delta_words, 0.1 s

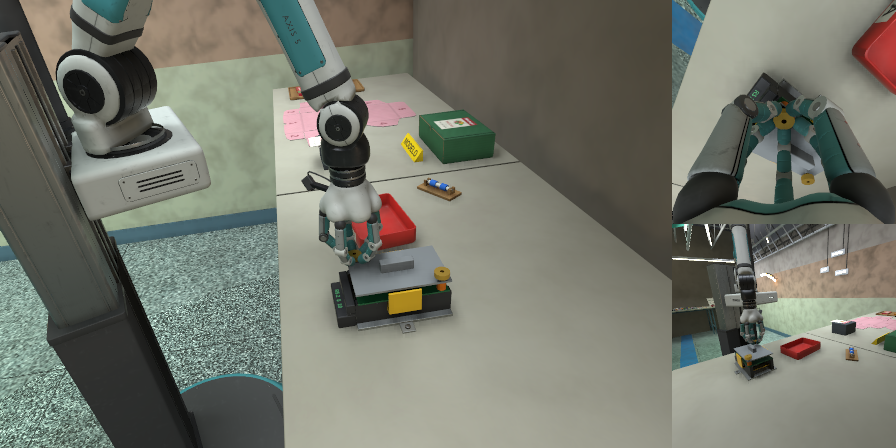R -7 463 645, 0 100 0, 99 0 -10, 21, tips 0 -18 146, 17 -6 146, 11 15 146, -10 15 146, -18 -6 146. Base. Camera 555, -5 52 85, 100 9 0

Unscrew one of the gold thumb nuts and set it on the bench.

R right 1 up 1 ccw 26 close 15t500510494i486503492m491488492r510489491l512507492 B500500500
